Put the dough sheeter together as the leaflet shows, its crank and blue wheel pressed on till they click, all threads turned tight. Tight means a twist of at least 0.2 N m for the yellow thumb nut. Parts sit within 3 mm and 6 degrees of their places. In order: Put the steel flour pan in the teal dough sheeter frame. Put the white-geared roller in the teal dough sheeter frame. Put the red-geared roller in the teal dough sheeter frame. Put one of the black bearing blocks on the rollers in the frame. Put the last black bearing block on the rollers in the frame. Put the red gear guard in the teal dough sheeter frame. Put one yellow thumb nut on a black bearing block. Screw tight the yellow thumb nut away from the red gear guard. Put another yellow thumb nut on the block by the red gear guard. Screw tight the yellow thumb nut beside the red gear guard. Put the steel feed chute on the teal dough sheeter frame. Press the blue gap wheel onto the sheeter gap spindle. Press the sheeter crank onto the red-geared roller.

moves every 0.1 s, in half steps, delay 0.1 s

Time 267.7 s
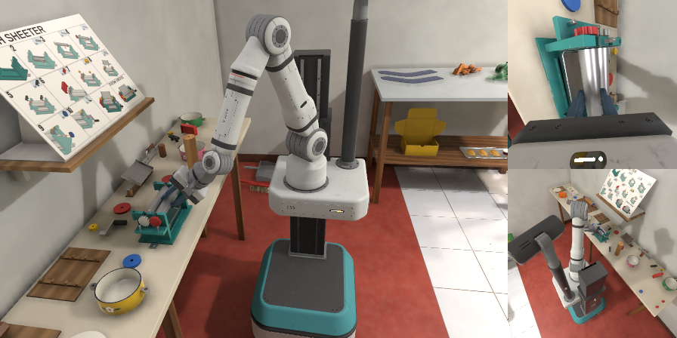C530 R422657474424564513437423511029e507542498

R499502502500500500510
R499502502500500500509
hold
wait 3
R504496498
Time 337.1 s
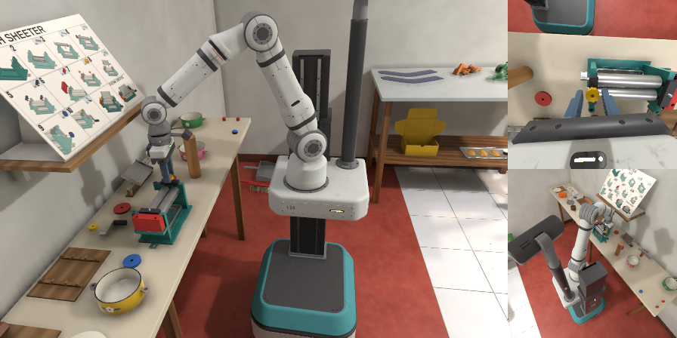C530 R422647492500600500497500400035e501542512

hold
hold
hold
R500502500
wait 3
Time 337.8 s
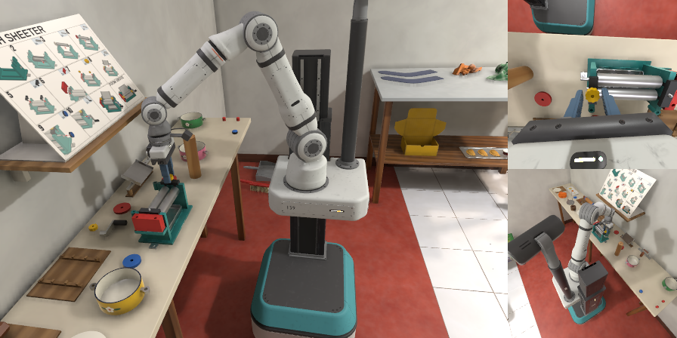C530 R422647492500600500496500400035e500542512

R500498500500500500484
hold
hold
hold
hold
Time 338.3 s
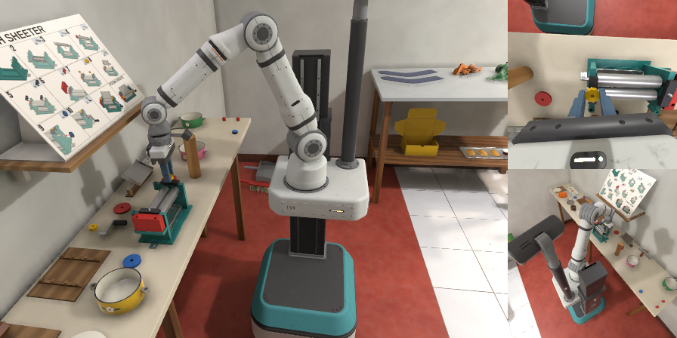C530 R422647492500600500496500400025e500542512

hold
R500500500500514500493
R500500500500558500504
R500500500500600500500
R500500500500622500500
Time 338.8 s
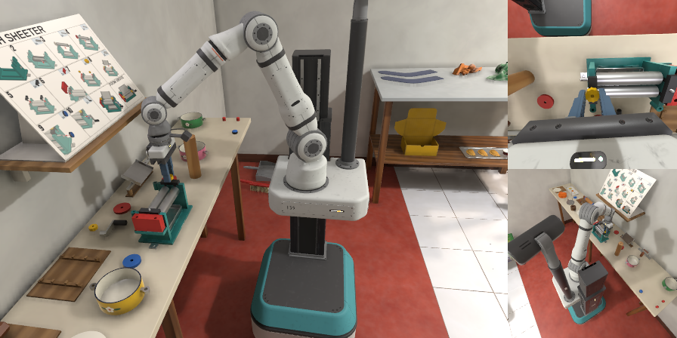C530 R422647492500600500481500402025e500542512

R500500500500626500500
R500500500500628500500
R500500500500628500500
R500500500500628500500
